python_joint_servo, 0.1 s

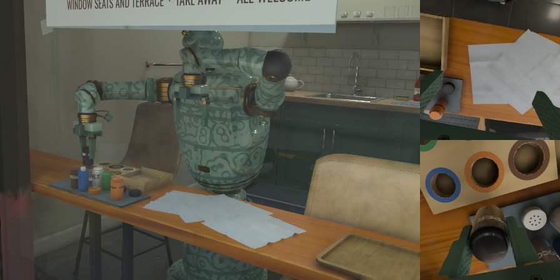R joints 103 54 -87 108 123 -110 90, 523 -260 96, 0 0 -100, 0 100 0, 39. L joints 136 37 -92 124 154 -110 123, 394 120 254, 0 0 -100, 0 100 0, 110. Torso joints 177. Base. Camera 1525 1072 474, -78 -60 -19, -61 79 4
right.servo_j([1.794, 0.938, -1.523, 1.884, 2.146, -1.915, 1.565])
right.gripper.move(0.039)
left.servo_j([2.378, 0.646, -1.597, 2.171, 2.693, -1.916, 2.138])
left.gripper.move(0.110)
torso.move(0.177)
base.move(0.000, 0.000, 0.000)

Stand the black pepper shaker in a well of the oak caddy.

right.servo_j([1.807, 1.026, -1.545, 2.075, 2.154, -1.910, 1.667])
right.gripper.move(0.029)
left.servo_j([2.378, 0.646, -1.597, 2.172, 2.693, -1.916, 2.139])
